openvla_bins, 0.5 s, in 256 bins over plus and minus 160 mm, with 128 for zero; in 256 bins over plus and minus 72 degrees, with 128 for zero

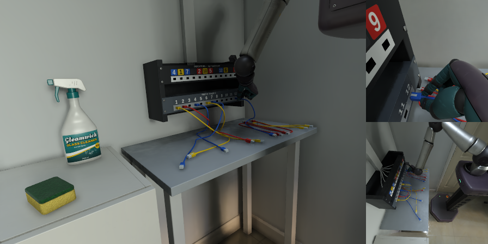R 280 -119 957, -25 60 76, 90 -15 42, 0, tips 12 42 124, 16 56 127, 6 44 64, -10 41 57, -21 40 52. Base. Camera 1031, -8 -98 -20

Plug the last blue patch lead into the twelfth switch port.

138 131 119 128 128 128 0 125 100 138 123 158 140 128 128 135 128 128 132 128 127 134 128 128 128
